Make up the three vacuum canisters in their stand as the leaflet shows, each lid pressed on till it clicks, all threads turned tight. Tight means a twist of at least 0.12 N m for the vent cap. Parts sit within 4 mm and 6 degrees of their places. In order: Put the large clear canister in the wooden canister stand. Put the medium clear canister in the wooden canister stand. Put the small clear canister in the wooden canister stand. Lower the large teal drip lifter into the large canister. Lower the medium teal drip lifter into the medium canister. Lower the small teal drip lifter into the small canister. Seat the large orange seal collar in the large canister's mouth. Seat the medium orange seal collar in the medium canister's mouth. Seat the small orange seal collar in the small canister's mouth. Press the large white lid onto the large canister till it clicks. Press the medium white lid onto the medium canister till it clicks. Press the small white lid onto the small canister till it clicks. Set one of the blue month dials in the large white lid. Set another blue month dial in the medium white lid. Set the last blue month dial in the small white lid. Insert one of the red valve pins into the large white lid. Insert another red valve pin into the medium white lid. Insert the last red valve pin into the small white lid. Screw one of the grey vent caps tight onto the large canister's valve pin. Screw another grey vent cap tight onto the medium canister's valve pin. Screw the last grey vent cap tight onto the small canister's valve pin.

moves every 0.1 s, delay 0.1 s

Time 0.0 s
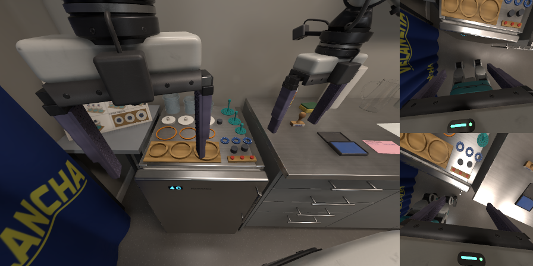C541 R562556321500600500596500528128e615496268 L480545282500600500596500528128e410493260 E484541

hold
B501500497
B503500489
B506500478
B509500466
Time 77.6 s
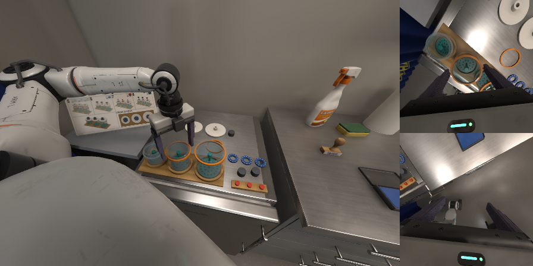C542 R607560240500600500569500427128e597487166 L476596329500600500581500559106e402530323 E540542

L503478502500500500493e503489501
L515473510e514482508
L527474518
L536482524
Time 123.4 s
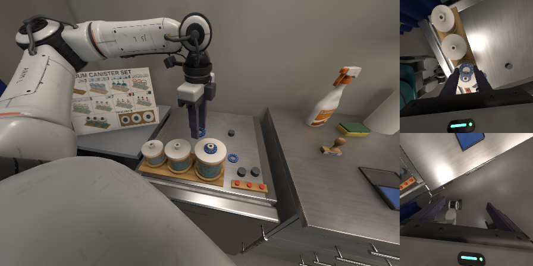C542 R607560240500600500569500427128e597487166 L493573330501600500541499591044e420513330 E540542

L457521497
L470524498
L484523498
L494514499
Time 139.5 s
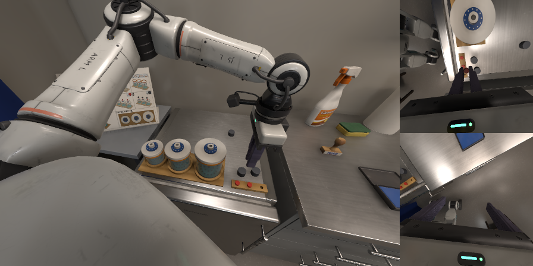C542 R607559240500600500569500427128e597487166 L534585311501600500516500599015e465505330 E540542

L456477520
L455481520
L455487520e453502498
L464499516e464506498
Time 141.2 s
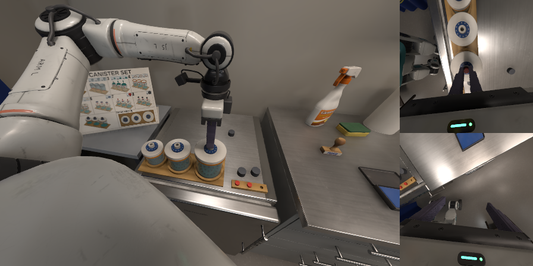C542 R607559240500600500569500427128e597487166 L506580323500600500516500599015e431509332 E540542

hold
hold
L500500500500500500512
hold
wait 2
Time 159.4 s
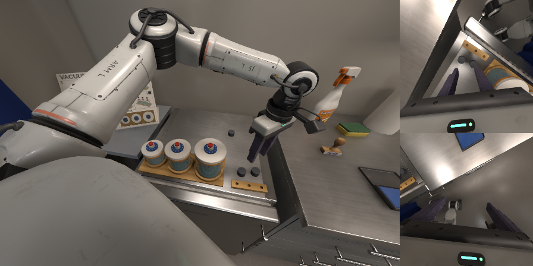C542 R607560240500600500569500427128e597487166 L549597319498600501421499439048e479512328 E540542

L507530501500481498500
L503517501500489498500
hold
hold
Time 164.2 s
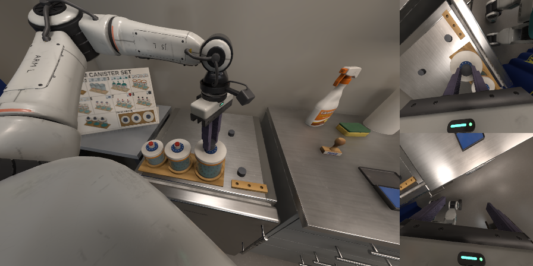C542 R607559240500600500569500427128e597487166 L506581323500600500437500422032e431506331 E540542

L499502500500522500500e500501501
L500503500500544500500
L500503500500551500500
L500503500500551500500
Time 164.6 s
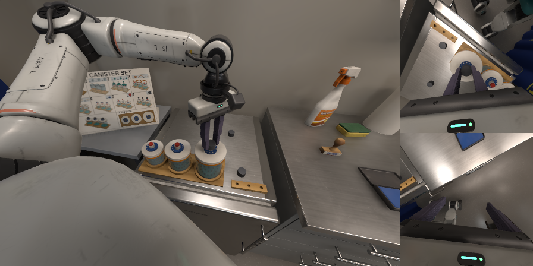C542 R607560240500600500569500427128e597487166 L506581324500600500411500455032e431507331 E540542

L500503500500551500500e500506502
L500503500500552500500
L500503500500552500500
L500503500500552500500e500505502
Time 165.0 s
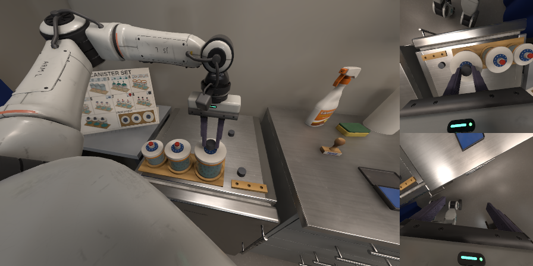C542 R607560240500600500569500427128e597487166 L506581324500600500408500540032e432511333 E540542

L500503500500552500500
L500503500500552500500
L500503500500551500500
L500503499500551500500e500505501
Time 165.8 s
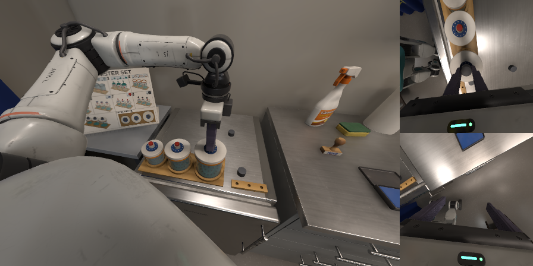C542 R607559240500600500569500427128e597487166 L506581323500600500531500595032e432515334 E540542

L499503499500552500500
L499503499500552500500e500502500
L499503500500552500500
L499503500500551500500
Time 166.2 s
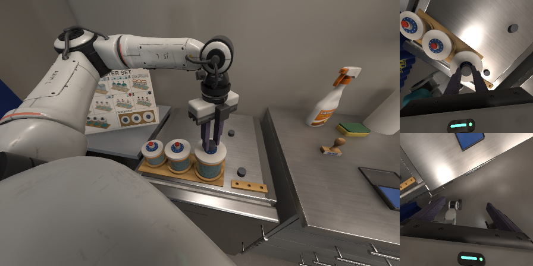C542 R607560240500600500569500427128e597487166 L506581323500600500589500545032e432516335 E540542

L499503500500551500500
L499502500500552500500
L499502500500552500500e500504501
L499501500500552500500
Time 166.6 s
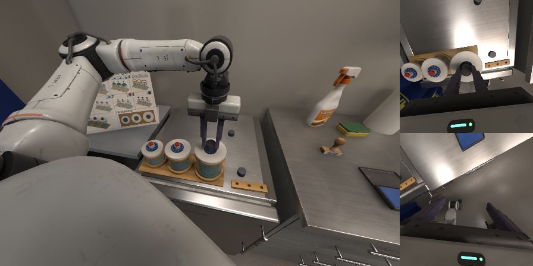C542 R607560240500600500569500427128e597487166 L506581323500600500595500469032e432519335 E540542

L499501500500552500500
L499501500500552500500e500502500
L499500500500551500500
L499500500500548500511
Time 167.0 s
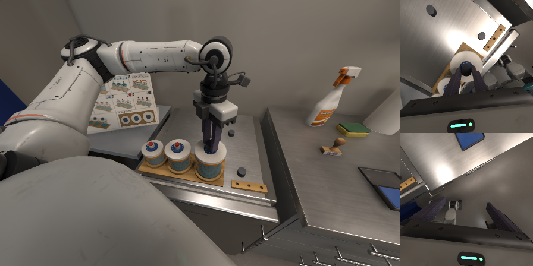C542 R607560240500600500569500427128e597487166 L506582323500600500545500411032e432520335 E540542

L500500501500530500500
L500500501
hold
L500500500500496500500
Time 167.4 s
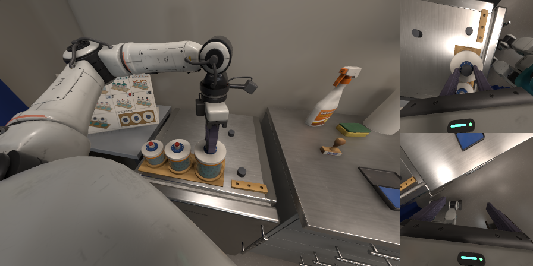C542 R607560240500600500569500427128e597487166 L505582323500600500510500401043e432522336 E540542

L500500500500477500500
L500500500500457500500e500496499
L500500500500449500500
L501500500500447500500
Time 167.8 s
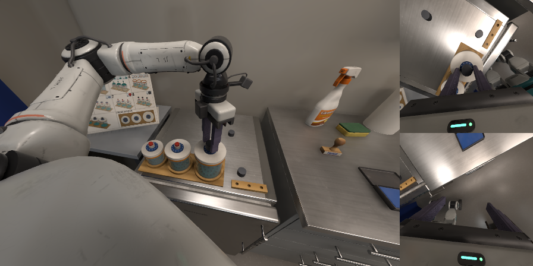C542 R607560240500600500569500427128e597487166 L505582323500600500552500415043e431521335 E540542

L500500500500447500500e500492498
L500500500500447500500
L500499499500447500500
L500500500500447500500
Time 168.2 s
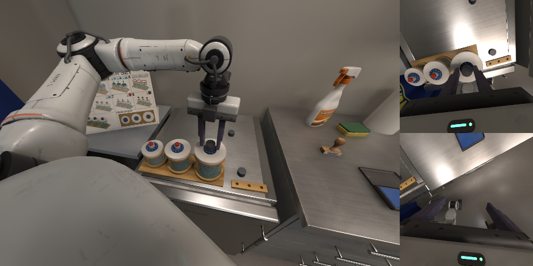C542 R607560240500600500569500427128e597487166 L506582323500600500598500479043e431519335 E540542

L500500500500447500500
L500500500500447500500e499493498
L500500500500447500500
L501500500500446500500
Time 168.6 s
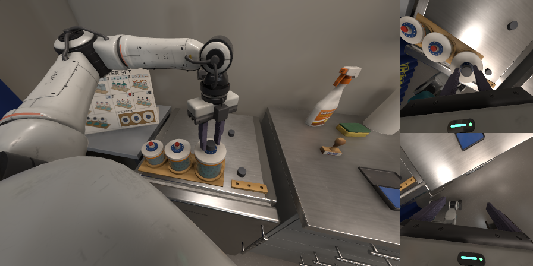C542 R607559240500600500569500427128e597487166 L505581323500600500576500565043e431516334 E540542

L501500500500446499500
L500500500500447499500e498494498
L499500500500447500500
L500500500500447500500
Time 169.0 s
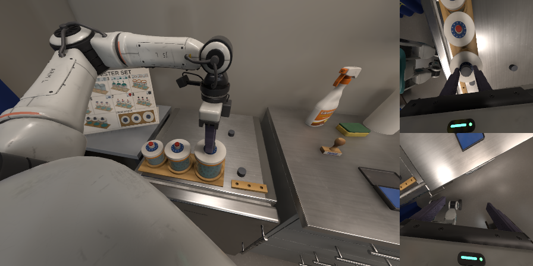C542 R607560240500600500569500427128e597487166 L506582323500600500514500599043e431515334 E540542

L501500500500447500500e500494498
L500500500500447500500
L500500500500447500500
L500500500500447500500e500494498
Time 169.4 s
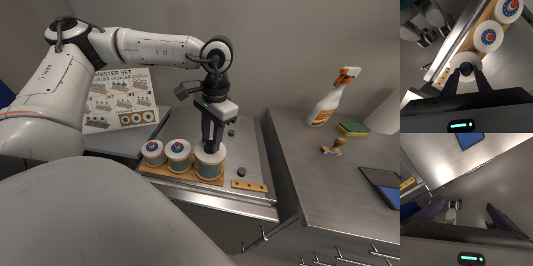C542 R607560240500600500569500427128e597487166 L506581323500600500437500578043e431512333 E540542

L500500500500447500500
L500500500500447500500
L500500500500447500500e500492497
L500500500500447500500
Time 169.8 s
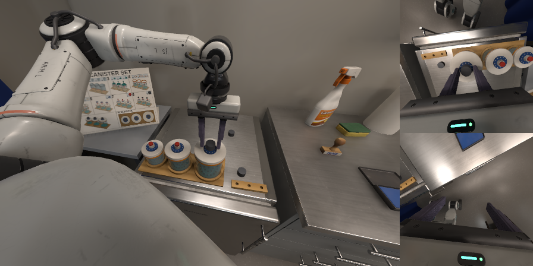C542 R607559240500600500569500427128e597487166 L506581323500600500400500508043e431510332 E540542

L500500500500447500500
L500500500500451500500
L500500500500470500500
L500500500500490500500
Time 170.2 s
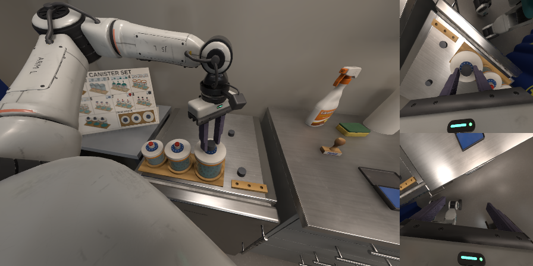C542 R607559240500600500569500427128e597487166 L506581323500600500422500438043e431507331 E540542

hold
L500500500500500500500
hold
L500500500500500500481
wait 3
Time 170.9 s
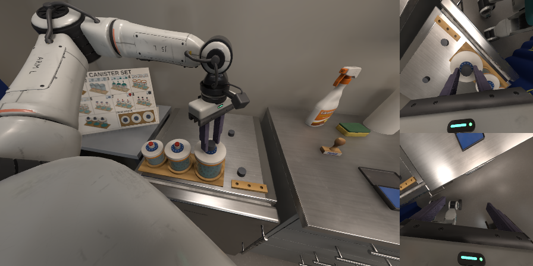C542 R607560240500600500569500427128e597487166 L506581323500600500424500435043e431507331 E540542

hold
hold
L501500500500504500500
L501500500500521500490e502499500
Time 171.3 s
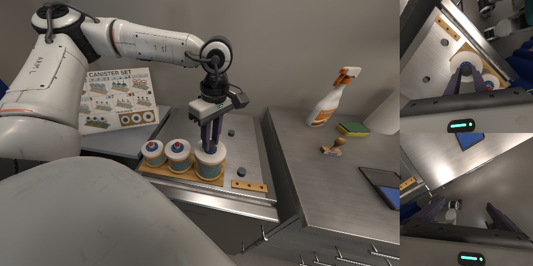C542 R607560240500600500569500427128e597487166 L506581323500600500424500436032e431507331 E540542

L500501500500540500500
L500501500500549500500
L500501500500550500500
L500502500500550500500e500505502
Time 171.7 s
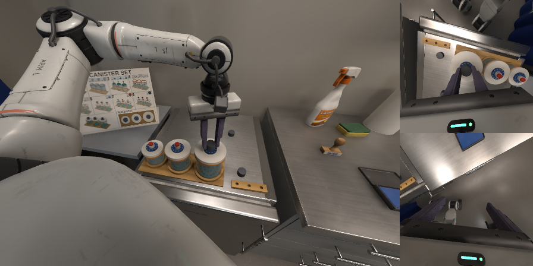C542 R607560240500600500569500427128e597487166 L506582323500600500400500490031e431509332 E540542

L500502500500550500500
L500502500500550500500
L500502500500550500500
L500503500500550500500e500504501
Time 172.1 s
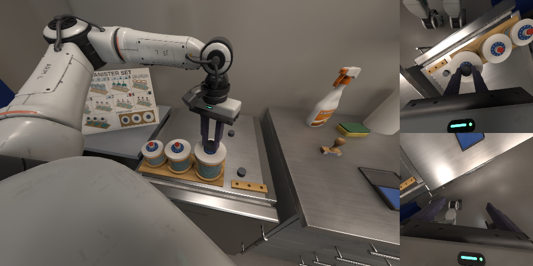C542 R607560240500600500569500427128e597487166 L506582323500600500422500562031e431512333 E540542

L500503500500550500500
L499503500500550500500
L499503500500551500500
L499503500500551500500e500504501
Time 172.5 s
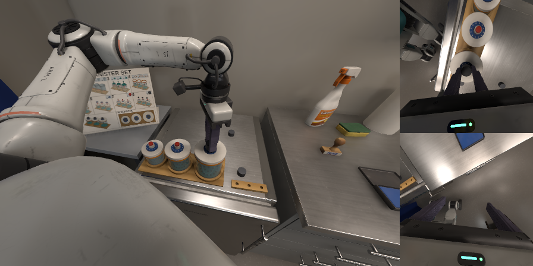C542 R607559240500600500569500427128e597487166 L506582323500600500487500599031e431514334 E540542

L500503500500550500500
L500503501500550500500
L499503501500550500500
L499503501500550500500e499504501
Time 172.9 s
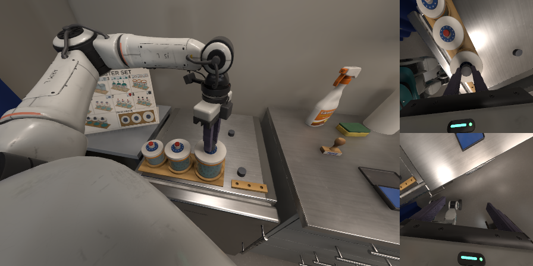C542 R607559240500600500569500427128e597487166 L506582323500600500560500580031e432516334 E540542

L500503501500550500500
L500503501500550500500
L500503501500550500500
L500503501500550500500e499504501
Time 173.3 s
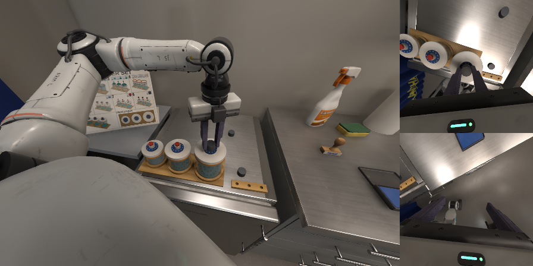C542 R607560240500600500569500427128e597487166 L506582323500600500599500515031e432518335 E540542

L500502501500550500500
L500502501500550500500
L500502501500550500500e499504501
L500501501500550500500
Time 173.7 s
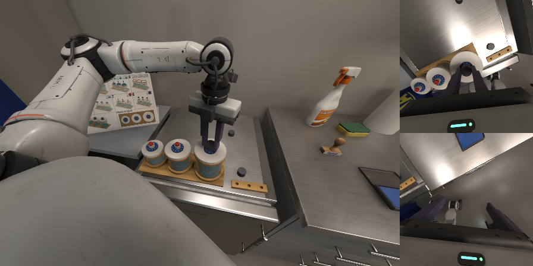C542 R607560240500600500569500427128e597487166 L506582323500600500582500442031e432520335 E540542

L500501500500550500500
L500501500500550500500e500501500
L500500500500547500511
L501500500500529500500
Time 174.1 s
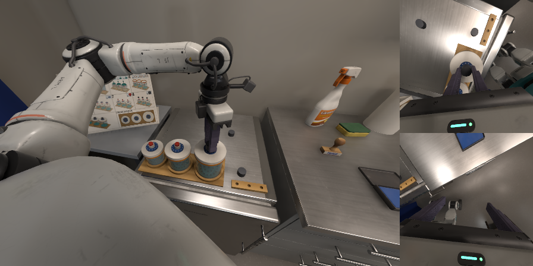C542 R607560240500600500569500427128e597487166 L506582323500600500519500402031e432521336 E540542

L501500500500510500500
hold
L500500500500496500500
L500500500500480500500
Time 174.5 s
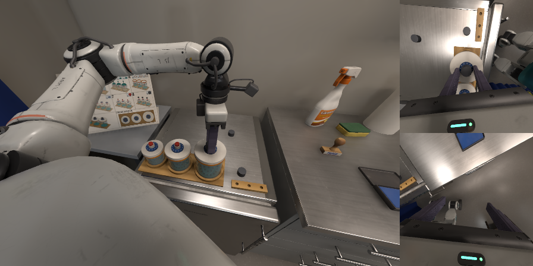C542 R607559240500600500569500427128e597487166 L506582323500600500502500400042e432522336 E540542

L500500500500462500500
L500500500500454500500e499495499
L500500500500454500500
L499500500500454500500
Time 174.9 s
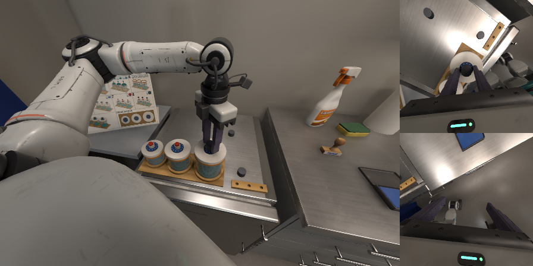C542 R607560240500600500569500427128e597487166 L506582323500600500556500417042e432521336 E540542

L500500500500453500500
L500500500500453500500e499495499
L500500500500453500500
L500500500500453500500
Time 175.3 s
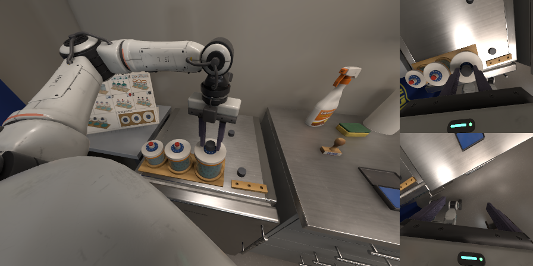C542 R607560240500600500569500427128e597487166 L506582323500600500597500474042e432519335 E540542

L500500500500454499500e498495498
L500500500500454499500
L500500500500453500500
L500500500499453500500
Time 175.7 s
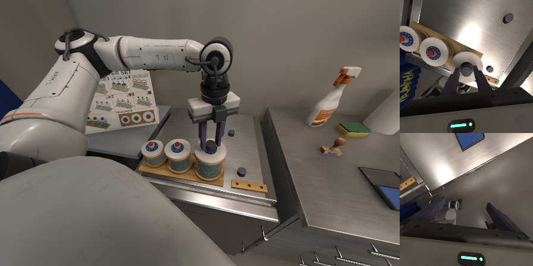C542 R607560240500600500569500427128e597487166 L506582323500600500590500544042e432517335 E540542

L500500500500457500500e499496499
L500500500500473500500
hold
hold
